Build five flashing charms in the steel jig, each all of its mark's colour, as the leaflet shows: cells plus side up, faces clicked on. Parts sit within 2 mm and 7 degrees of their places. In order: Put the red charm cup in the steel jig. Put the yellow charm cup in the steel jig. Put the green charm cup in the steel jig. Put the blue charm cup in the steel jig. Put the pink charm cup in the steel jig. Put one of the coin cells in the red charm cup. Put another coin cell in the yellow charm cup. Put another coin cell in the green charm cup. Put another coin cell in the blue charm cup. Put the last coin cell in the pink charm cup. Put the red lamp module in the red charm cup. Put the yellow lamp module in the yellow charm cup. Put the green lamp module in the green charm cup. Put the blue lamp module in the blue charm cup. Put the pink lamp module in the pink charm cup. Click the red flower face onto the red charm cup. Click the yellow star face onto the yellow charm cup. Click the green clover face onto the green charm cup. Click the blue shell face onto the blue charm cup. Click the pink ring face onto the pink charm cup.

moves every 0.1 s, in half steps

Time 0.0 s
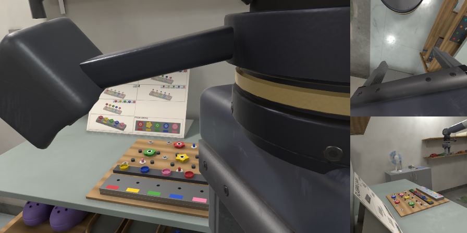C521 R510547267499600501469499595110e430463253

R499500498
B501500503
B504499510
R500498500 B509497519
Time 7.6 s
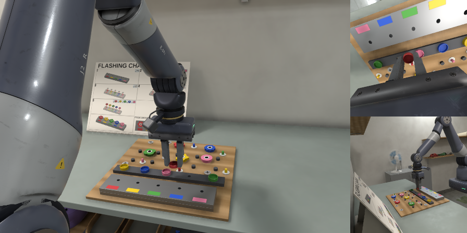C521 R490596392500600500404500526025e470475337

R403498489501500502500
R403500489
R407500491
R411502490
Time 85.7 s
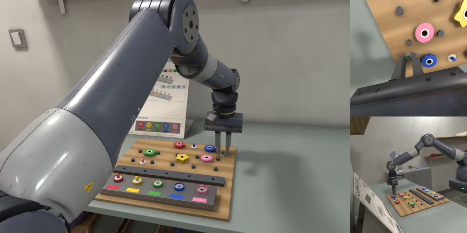C521 R531608424499600501404498527017e493507359

hold
R499498498
hold
R499498498502500499490
hold
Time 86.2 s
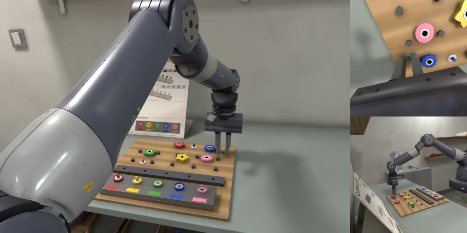C521 R530608424499600502404499527012e493507359

hold
hold
hold
R500500497500500500497
hold
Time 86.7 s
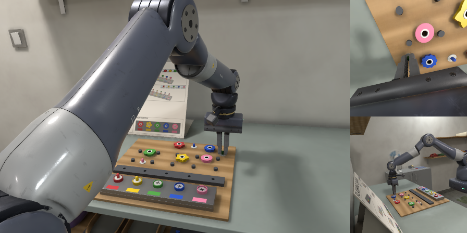C521 R530608424499600502404499527007e493507359

hold
R499484498
R497466497
R490448490
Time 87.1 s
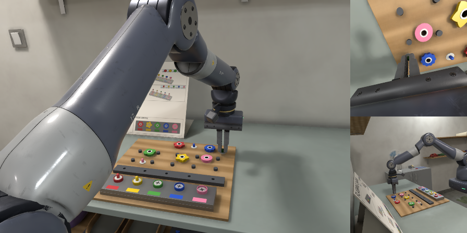C521 R530604424499600502404499527007e493505358

R477442478
R454450457497500500500
R432468439
R419484430
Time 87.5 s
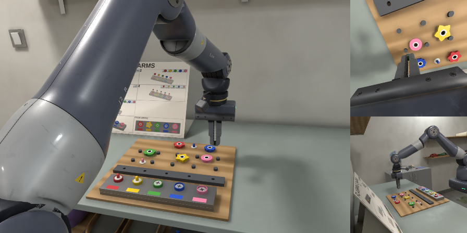C521 R521594415500600501404499527007e486492351

R418494425
R415500425
R415500425
R416500424
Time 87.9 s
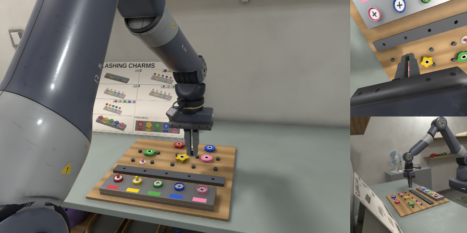C521 R505594402500600501404500527007e476479340

R416500424
R423502431
R432506439498500501500
R450516455
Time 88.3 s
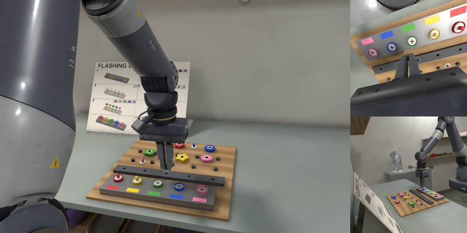C521 R488594386500600500404500527007e467472331

R467522470
R484514484
hold
hold
hold
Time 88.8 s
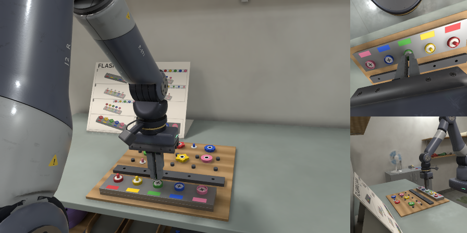C521 R482597381500600500404500527007e466471331

hold
hold
R503500500
hold
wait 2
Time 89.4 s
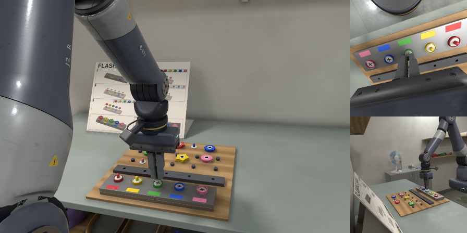C521 R482597381500600500404500527007e466471331

R499508498
R499514498
R500514497
R502510499
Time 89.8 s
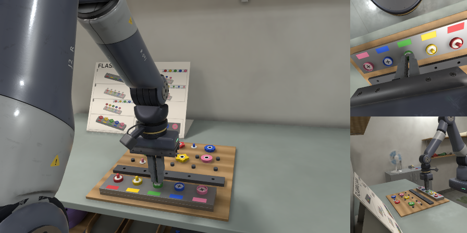C521 R482600381500600500404500527007e467472333

hold
hold
hold
R499506498
R499510498
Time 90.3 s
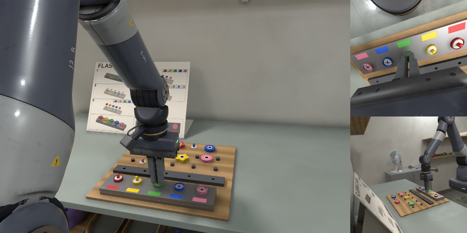C521 R482601381500600500404500527007e467473334

hold
hold
R502504499
R502502499
R502500499
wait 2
R499500498500500500510
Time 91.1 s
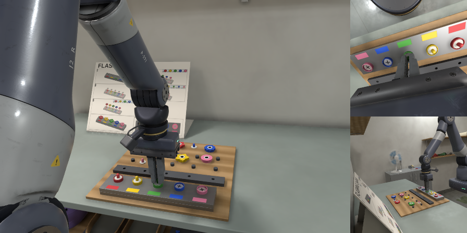C521 R482601381500600500404500527007e467473334

hold
hold
R502500499
hold
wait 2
